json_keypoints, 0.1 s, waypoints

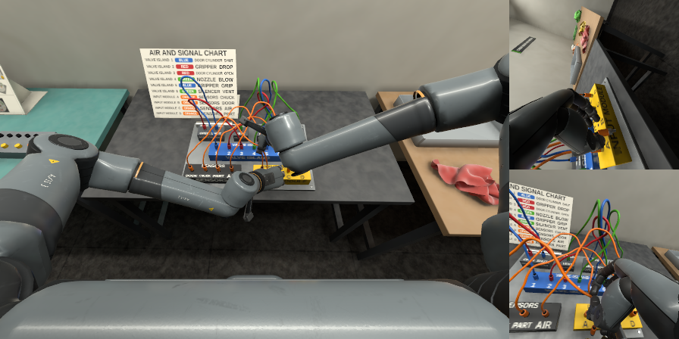R 531 -20 211, 3 36 -93, 92 -38 -12, 0, tips 17 37 107, 24 51 109, 6 45 63, -14 42 56. L 474 -49 98, 56 10 -82, -24 97 -4, 24, tips 17 -26 124, 25 -67 125, 6 -67 124, -14 -68 121. Base. Head 0 57. Camera 120 0 716, 54 0 -84, 0 -100 0
{"right": {"points": [527.0, -63.2, 322.8, 521.4, -15.7, 212.3, 539.7, -23.4, 209.9], "thumb": [17.4, 36.9, 107.5], "index": [24.3, 50.8, 108.9], "middle": [5.6, 45.1, 63.5], "ring": [-13.5, 42.4, 56.2]}, "left": {"points": [406.8, -60.8, 197.0, 468.6, -27.3, 97.3, 479.2, -70.3, 99.3], "thumb": [16.8, -26.3, 124.0], "index": [25.3, -66.9, 124.6], "middle": [5.6, -67.3, 124.3], "ring": [-14.4, -67.7, 120.8]}, "base": [0.0, 0.0, 0.000], "head": [-0.001, 0.999]}

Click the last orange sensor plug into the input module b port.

{"right": {"points": [526.8, -63.3, 322.9, 520.9, -15.7, 212.5, 539.8, -23.6, 210.0], "thumb": [17.8, 43.3, 104.5], "index": [23.3, 45.0, 105.1], "middle": [5.6, 45.1, 63.4], "ring": [-13.4, 42.5, 56.1]}, "left": {"points": [406.9, -60.1, 196.3, 468.3, -26.6, 96.3, 478.8, -69.5, 98.2], "thumb": [16.9, -26.1, 124.0], "index": [25.6, -66.2, 124.7], "middle": [5.6, -67.7, 124.2], "ring": [-14.8, -67.9, 120.8]}}
